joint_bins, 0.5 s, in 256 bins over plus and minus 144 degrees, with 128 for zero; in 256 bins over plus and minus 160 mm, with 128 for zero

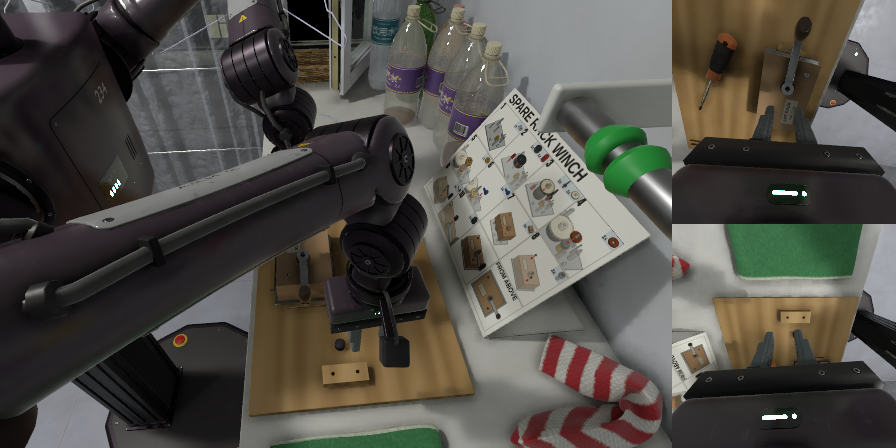R joints 131 42 -130 107 -72 24 53, 476 -233 164, 0 -1 -100, -100 -9 0, 29. L joints 123 13 -112 112 -65 25 -73, 389 -1 153, 0 0 -100, -99 -15 0, 28. Torso joints 723. Base. Camera 411 -460 626, 6 69 -72, 100 -9 0

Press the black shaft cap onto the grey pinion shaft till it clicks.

118 123 130 133 135 119 144 67 128 144 126 136 123 125 160 64 126 128 128 128
